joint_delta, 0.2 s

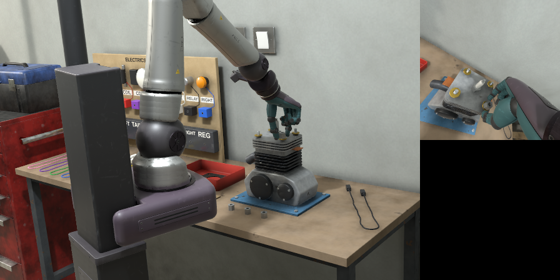R joints -14 11 -1 120 -12 13 16, 492 105 1017, -1 0 -100, 99 14 -1, 15, tips 15 25 124, 15 68 126, 6 43 74, -10 41 66, -21 39 60. Torso joints 696. Base. Camera -523 -1169 1451, 50 82 -26, 84 -54 -7

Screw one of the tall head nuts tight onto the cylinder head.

R622502611499603492328499t500499500i500500500m500500500r500500500l500500500 B500500500
